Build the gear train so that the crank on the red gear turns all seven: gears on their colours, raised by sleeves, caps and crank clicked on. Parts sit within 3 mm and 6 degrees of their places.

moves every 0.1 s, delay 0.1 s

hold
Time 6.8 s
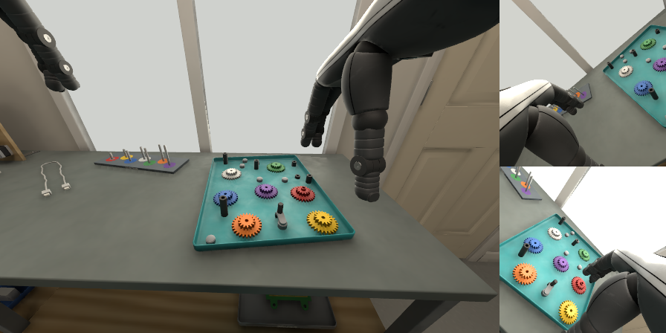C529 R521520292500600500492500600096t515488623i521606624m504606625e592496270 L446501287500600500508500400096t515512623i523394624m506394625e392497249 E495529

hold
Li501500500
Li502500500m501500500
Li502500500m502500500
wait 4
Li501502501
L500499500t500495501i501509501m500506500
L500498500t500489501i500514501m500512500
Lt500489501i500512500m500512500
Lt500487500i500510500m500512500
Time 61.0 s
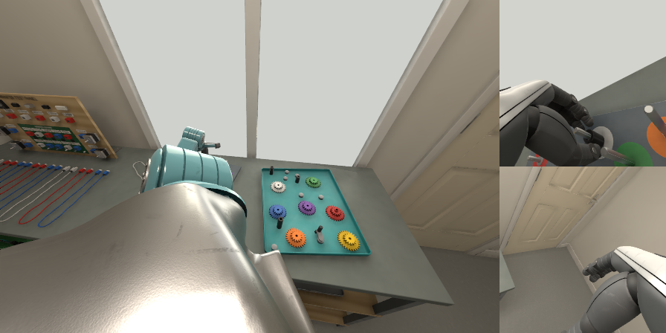C541 R605518235500600500595500532096t515488623i521606624m504606625e591510167 L447632413500600500523500403024t514473624i524434625m506434625e440595319 E571542

L505472499
L511462497500501500500t501502500i500498500m500498500
L526461493500502500500
L542468489500503500500e502495509
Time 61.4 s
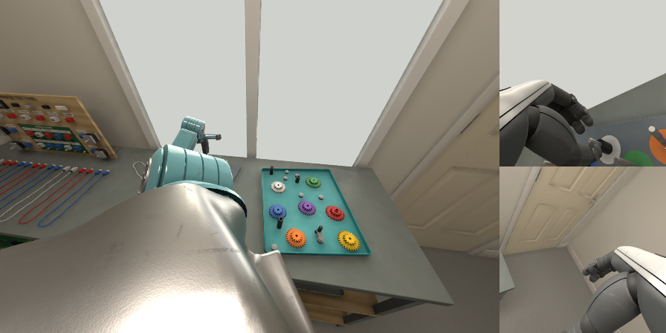C541 R605518235500600500595500532096t515488623i521606624m504606625e591510167 L451621412500600500522500403026t515474624i524433625m506433625e439593320 E571542

L553479486500503500500
L558489485500504499500
L559498485499504499500
L560503485499504500500
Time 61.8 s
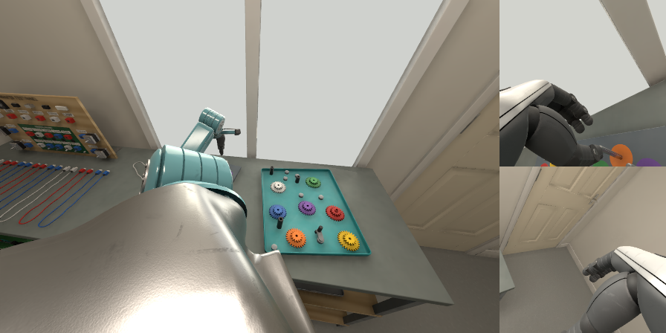C541 R605518235500600500595500532096t515488623i521606624m504606625e591510167 L473613406500600501517501402028t515475624i524432625m506432625e442593324 E571542

L560506485500505500500
L560508484500505499500
L559508484500505499500e522503513
L559508485500504499500e524501515
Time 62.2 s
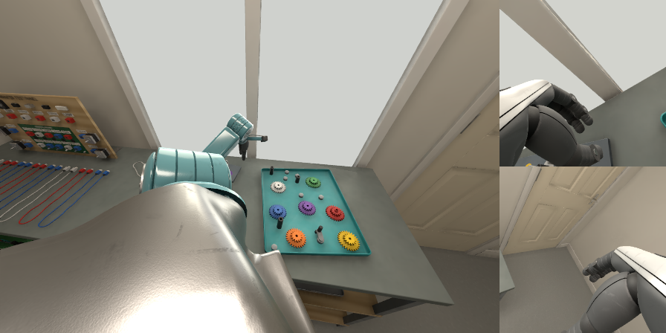C541 R605518235500600500595500532096t515488623i521606624m504606625e591510167 L499616400500600500511500401028t515475624i524432625m506432625e451596328 E571542

L559508485500505499500
L559507484500505499500
L559508484499504500500
L560508484499504500500
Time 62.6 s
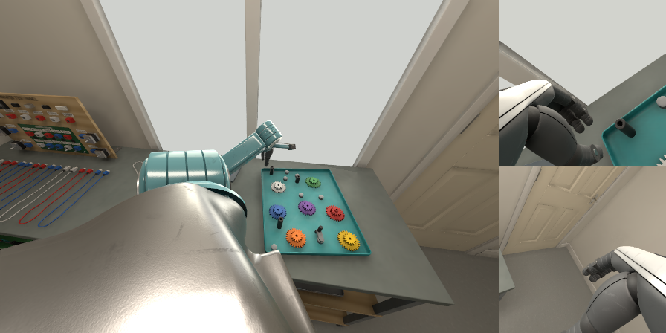C541 R605518235500600500595500532096t515488623i521606624m504606625e591510167 L527619392500600500504500400028t515475624i524432625m506432625e467597335 E571542

L560508485500504499500
L558509484500504499500
L552513486500504499500
L543516488500503499500
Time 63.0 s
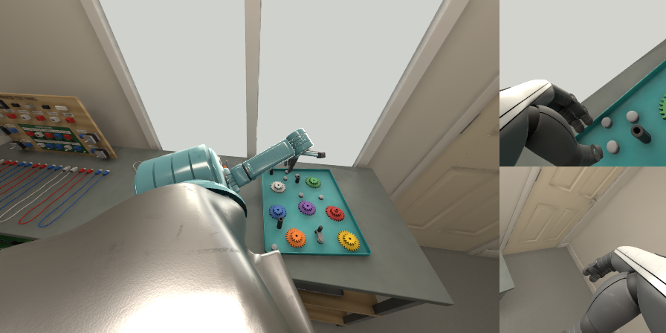C541 R605518235500600500595500532096t515488623i521606624m504606625e591510167 L551624386500600500499500400028t515475624i524432625m506432625e485598337 E571542

L527517492500502500500
L512515496
L503509499
L500504500
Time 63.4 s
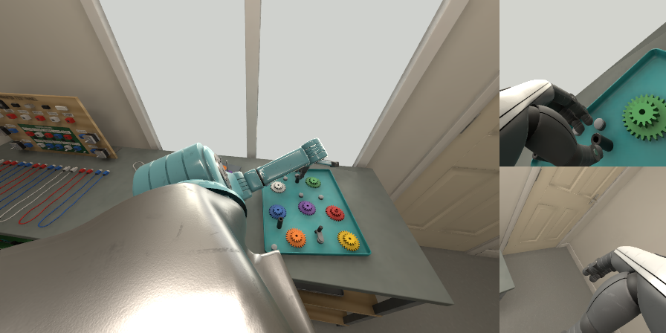C541 R605518235500600500595500532096t515488623i521606624m504606625e591510167 L558629384500600500497500400028t515475624i524432625m506432625e491599335 E571542

hold
hold
L500505500
L500510500
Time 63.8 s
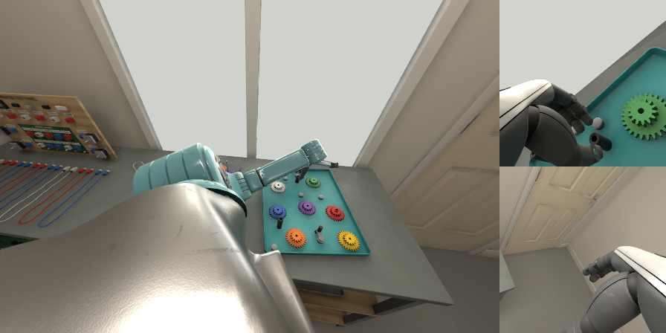C541 R605518235500600500595500532096t515488623i521606624m504606625e591510167 L558630384500600500497500400028t515475624i524432625m506432625e490599334 E571542

L499514500
L499515500
L500510500
hold
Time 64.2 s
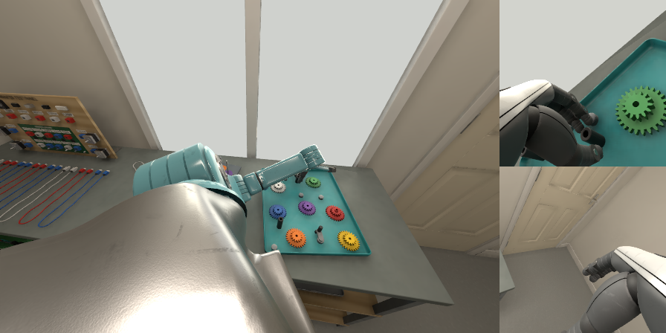C541 R605518235500600500595500532096t515488623i521606624m504606625e591510167 L558636384500600500497500400028t515475624i524432625m506432625e490601333 E571542

hold
Lt500497500i500502500m500502500
Lt500491500i500507500m500508500
Lt500489500i500511500m500511500
Lt500497499i500501500m500501499
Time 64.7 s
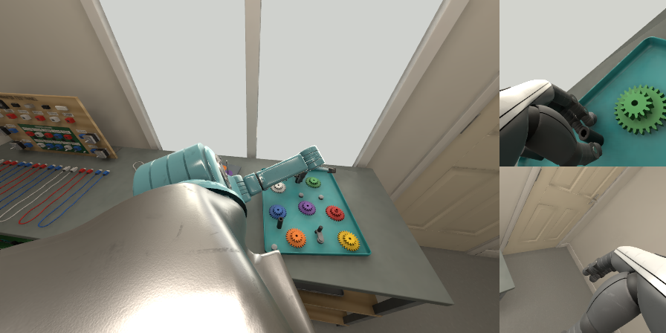C541 R605518235500600500595500532096t515488623i521606624m504606625e591510167 L558636384500600500497500400019t515470624i524436625m506436625e490601333 E571542

Lt500492498i499503499m500503499
Lt501487495i499505498m500505497
Lt501485496i499507498m500507498
Li499507498m500507498
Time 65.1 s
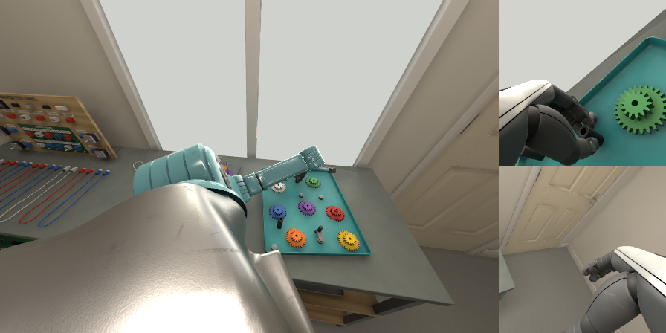C541 R605518235500600500595500532096t515488623i521606624m504606625e591510167 L558636384500600500497500400010t516464623i524439625m506439625e490601333 E571542

Lt501488496
hold
hold
L499494500
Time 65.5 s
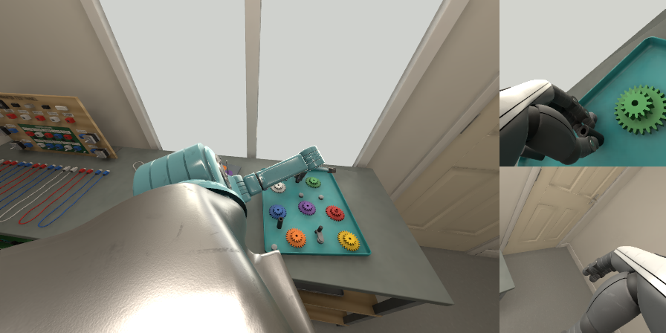C541 R605518235500600500595500532096t515488623i521606624m504606625e591510167 L558636384500600500497500400009t516464623i524439625m506440625e490601333 E571542

L495487501
L483479503
L470476506e472493510
L456478509
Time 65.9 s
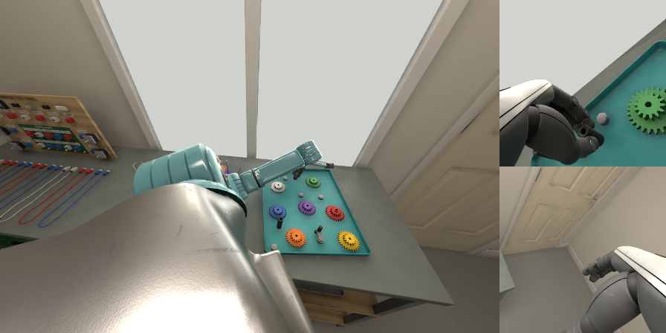C541 R605518235500600500595500532096t515488623i521606624m504606625e591510167 L553629385500600500497500400009t516464623i524439625m506440625e487600334 E571542

L446482510
L442485511499500500500
L441486511
L441487512
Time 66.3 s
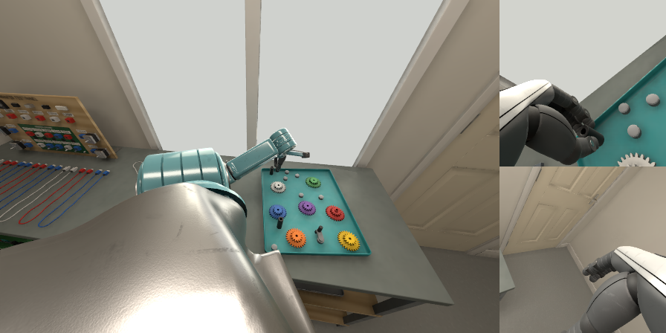C541 R605518235500600500595500532096t515488623i521606624m504606625e591510167 L531622389501600500497500400009t516464623i524439625m506440625e469597336 E571542

L441487511
L442487511
L441487511
L441487512
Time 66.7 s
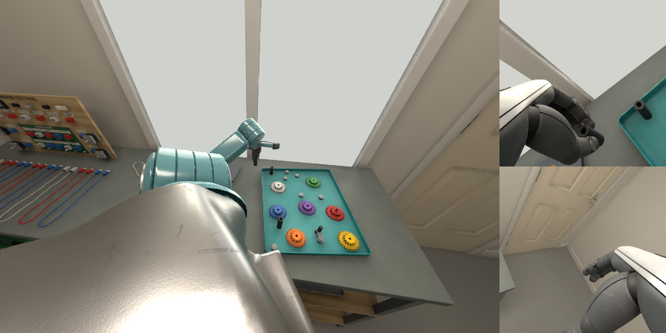C541 R605518235500600500595500532096t515488623i521606624m504606625e591510167 L506616394501600499497500400009t516464623i524439625m506440625e452595330 E571542

L441487512
L441487512
L441487511e477490486
L441490511m499507496
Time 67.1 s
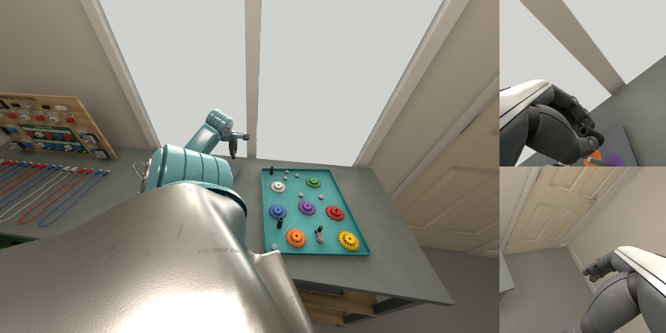C541 R605518235500600500595500532096t515488623i521606624m504606625e591510167 L481611399501600499497500400009t516464623i524439625m506440625e441593322 E571542

L443495511
L452506509
L464515507
L480518504
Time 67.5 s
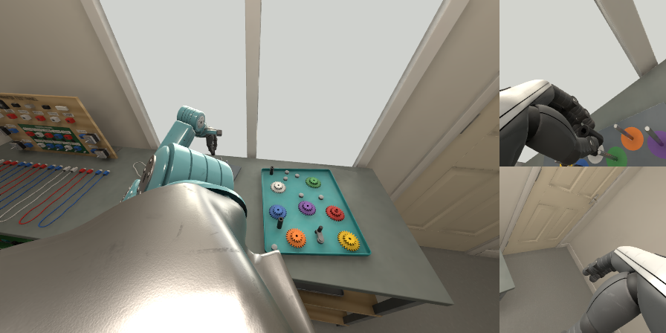C541 R605518235500600500595500532096t515488623i521606624m504606625e591510167 L459611403501600499497499400009t516464623i524439625m506440624e434590317 E571542

L492516502
L499510500
L501504500
hold
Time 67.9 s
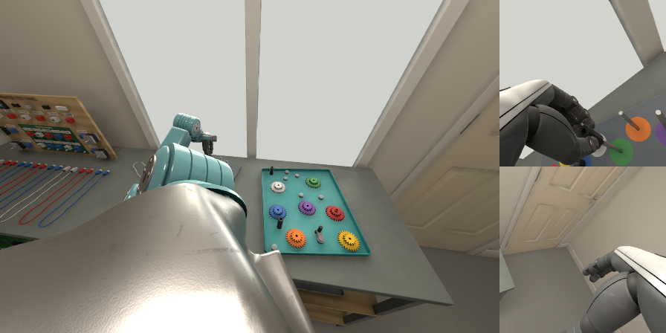C541 R605518235500600500595500532096t515488623i521606624m504606625e591510167 L455616404500600500497500400009t516464623i524439625m506441624e433591314 E571542

hold
hold
L501502499
L501504499
L501506499
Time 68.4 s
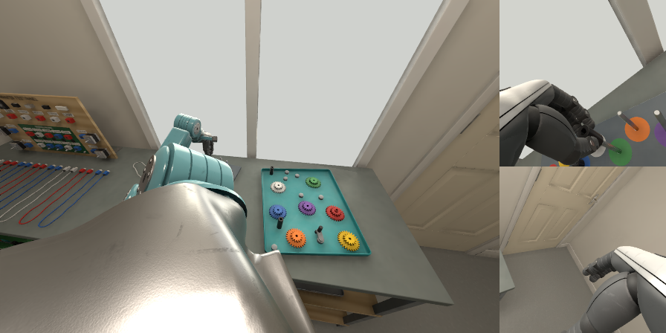C541 R605518235500600500595500532096t515488623i521606624m504606625e591510167 L456617403500600500497500400009t516464623i524439625m506441624e433591314 E571542

L500506500t500489496m500506498
L500506500
L500506500
hold
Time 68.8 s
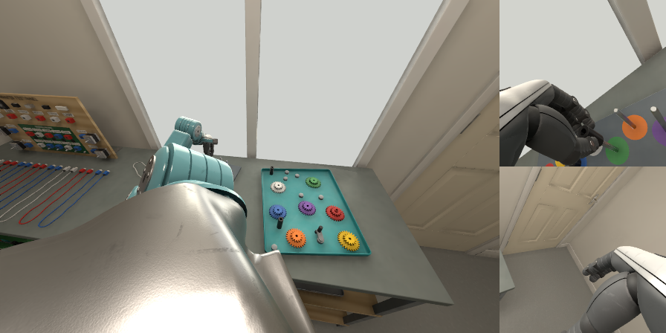C541 R605518235500600500595500532096t515488623i521606624m504606625e591510167 L456619403500600500497500400009t516464623i524439625m506440624e434592313 E571542

hold
hold
L500506500
L500513500
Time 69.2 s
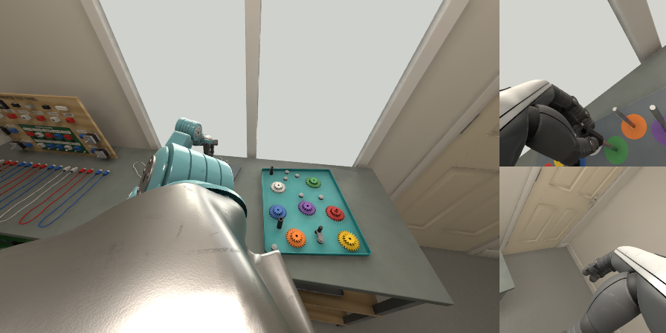C541 R605518235500600500595500532096t515488623i521606624m504606625e591510167 L456620403500600500497500400009t516464623i524440625m506440624e434592313 E571542

L500521500
L500527500
L500526500
L500521501t500491497i499504499m500504498
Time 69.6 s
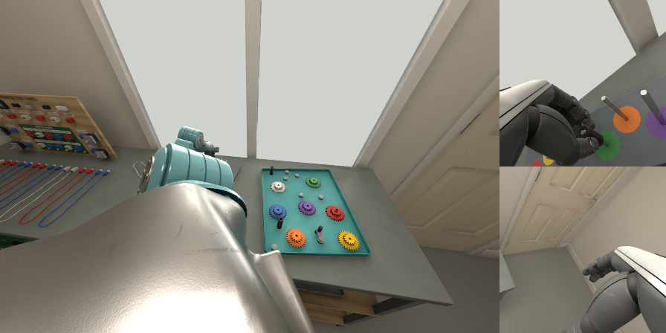C541 R605518235500600500595500532096t515488623i521606624m504606625e591510167 L456630403500600499497499400009t515464623i524440625m506441624e436596311 E571542

L500512501t500497499i500501499m500501499
L500505500t500501500i500499500m500499500
Lt500501500i500498500m500499500
Lt500501500i500498500m500498500
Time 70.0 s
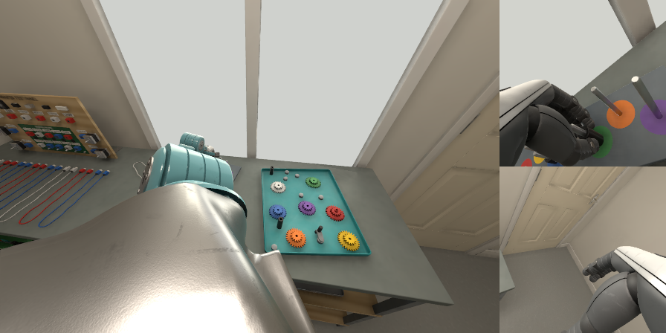C541 R605518235500600500595500532096t515488623i521606624m504606625e591510167 L456634403500600500497500400012t515466624i524439625m506440624e437596310 E571542

Lt500502500i500497500m500497500
Lt500503500i500497500m500496500
Lt500504500i500498500
L500499500t500504500i500498500m500498500
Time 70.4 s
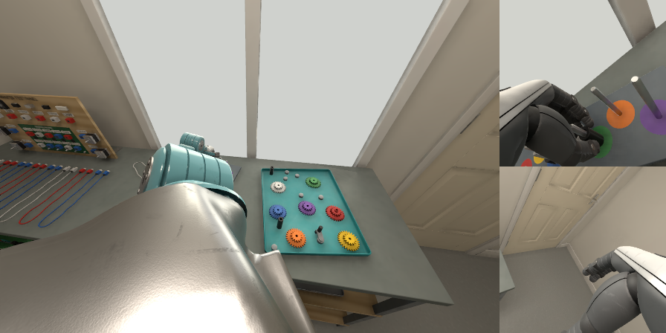C541 R605518235500600500595500532096t515488623i521606624m504606625e591510167 L456634403500600500497500400018t515469624i524436625m506436624e437596310 E571542

L500494500m500498501
L501486500i500499501
L504473500t500501501i500499501m501499501
L510463499t500503501i500498501m501498500
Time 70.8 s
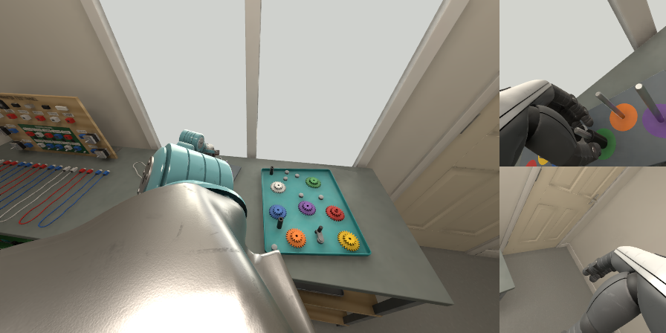C541 R605518235500600500595500532096t515488623i521606624m504606625e591510167 L456630403500600500497500400023t515472624i524434625m506434625e436596310 E571542

L525463498500500500500i500498500
L541470497m500498500
L553481496
L559491495500500501500
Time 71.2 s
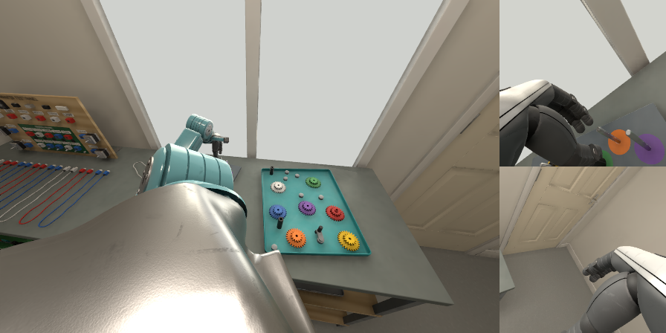C541 R605518235500600500595500532096t515488623i521606624m504606625e591510167 L469616402500600500497500400027t515474625i524432625m507432625e437593316 E571542

L561498495e520502522
L561502495e522501523
L561505495
L561506495
